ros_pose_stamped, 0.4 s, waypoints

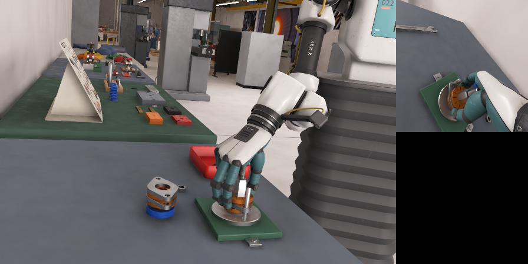R 509 -317 47, 0 -1 -100, 80 -61 0, 51, tips 16 13 124, 24 80 125, 6 79 125, -10 43 56, -22 42 51. Base. Camera 1173 -292 333, -95 -17 -25, -20 97 11
pose: {position: {x: 0.5092, y: -0.3171, z: 0.0470}, orientation: {x: 0.896, y: 0.444, z: -0.003, w: 0.002}}
gripper: {position: 0.0513}
thumb: {thumb_x: 0.0159, thumb_y: 0.0130, thumb_z: 0.1244}
index: {index_x: 0.0235, index_y: 0.0798, index_z: 0.1255}
middle: {middle_x: 0.0063, middle_y: 0.0789, middle_z: 0.1253}
ring: {ring_x: -0.0100, ring_y: 0.0432, ring_z: 0.0559}
little: {little_x: -0.0220, little_y: 0.0415, little_z: 0.0506}
base: {forward: 0.0000, left: 0.0000, turn_left: 0.000}

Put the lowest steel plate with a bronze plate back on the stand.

pose: {position: {x: 0.5092, y: -0.3171, z: 0.0436}, orientation: {x: 0.897, y: 0.443, z: -0.003, w: 0.002}}
gripper: {position: 0.0564}
thumb: {thumb_x: 0.0158, thumb_y: 0.0094, thumb_z: 0.1244}
index: {index_x: 0.0236, index_y: 0.0841, index_z: 0.1255}
middle: {middle_x: 0.0063, middle_y: 0.0822, middle_z: 0.1255}
ring: {ring_x: -0.0102, ring_y: 0.0426, ring_z: 0.0557}
little: {little_x: -0.0215, little_y: 0.0415, little_z: 0.0510}
